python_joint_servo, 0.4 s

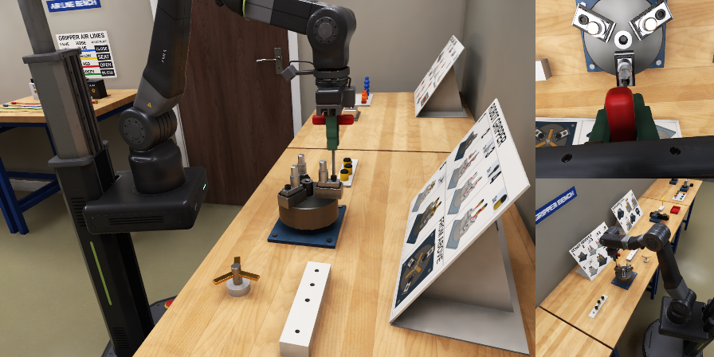R joints 21 35 72 0 73 -8, 539 -255 207, 0 0 -100, 24 97 0, 17. Torso joints 482. Base. Camera 459 -1055 495, -7 91 -41, 100 4 -8
arm.servo_j([0.369, 0.611, 1.251, 0.002, 1.275, -0.133])
arm.gripper.move(0.017)
torso.move(0.482)
base.move(0.000, 0.000, 0.000)

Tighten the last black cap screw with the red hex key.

arm.servo_j([0.369, 0.612, 1.246, 0.003, 1.284, -1.012])
arm.gripper.move(0.000)
